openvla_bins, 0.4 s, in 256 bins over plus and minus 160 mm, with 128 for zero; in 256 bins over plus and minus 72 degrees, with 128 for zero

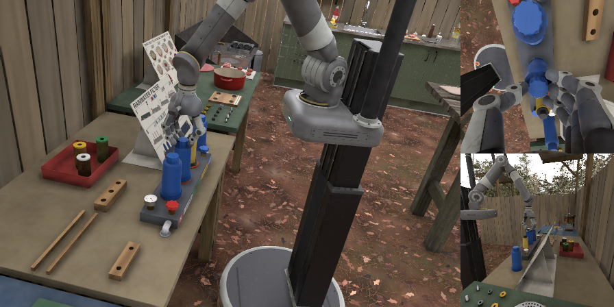R -165 -53 1306, -12 87 48, -92 -27 27, 36, tips 0 -29 175, 30 24 176, 0 31 179, -30 23 177. Base. Camera 813, 12 -87 -48

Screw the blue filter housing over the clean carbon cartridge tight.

127 129 127 118 202 169 36 128 128 128 128 128 128 128 128 128 128 128 128 128 128 128
